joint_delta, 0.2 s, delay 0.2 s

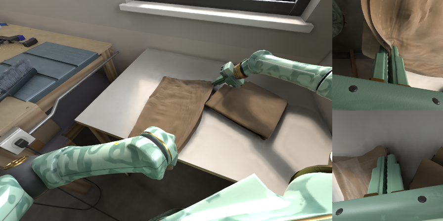R joints 63 74 -69 80 121 -50 47, 560 -466 25, 55 34 -77, -47 -63 -62, 3. L joints 63 2 -85 121 87 -128 -160, 303 -90 26, 27 -23 -93, 69 -63 36, 3. Torso joints 331. Base. Head -22 50. Camera 140 -29 462, 60 -24 -76, -37 -93 0

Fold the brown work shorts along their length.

R501500500500499500501499 L556503462500500564504497 B500500500
